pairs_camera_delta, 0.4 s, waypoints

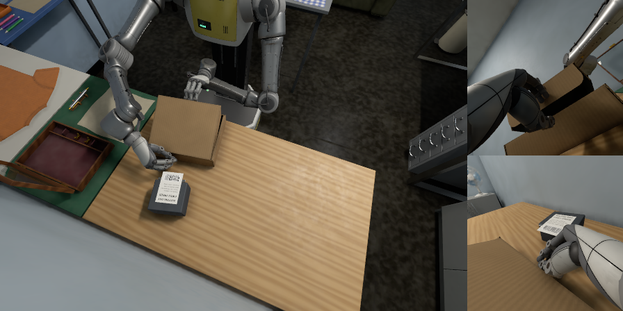R -243 17 836, 65 19 74, 21 89 -42, 0, tips 18 46 133, 26 56 136, 7 54 135, -11 55 132. L -183 -222 904, -18 98 -2, 6 3 100, 40, tips 14 -23 134, 24 -81 135, 7 -78 135, -12 -78 131. Base. Camera 812, 1 -43 -90

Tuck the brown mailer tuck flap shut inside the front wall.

R: position x=+1 y=+0 z=+2 rotation rx=-0.2 ry=+0.0 rz=+0.2 thumb thumb_x=+0 thumb_y=+1 thumb_z=+0 index index_x=-1 index_y=-3 index_z=-1 middle middle_x=+0 middle_y=+0 middle_z=+0 | L: position x=-1 y=+5 z=+2 rotation rx=+1.2 ry=+0.2 rz=-0.1 grip=+1 thumb thumb_x=+0 thumb_y=+0 thumb_z=+0 index index_x=+1 index_y=+0 index_z=+2 middle middle_x=+0 middle_y=+0 middle_z=+0 ring ring_x=+0 ring_y=-1 ring_z=+0 | base forward=+0 left=+0 turn_left=+0.0
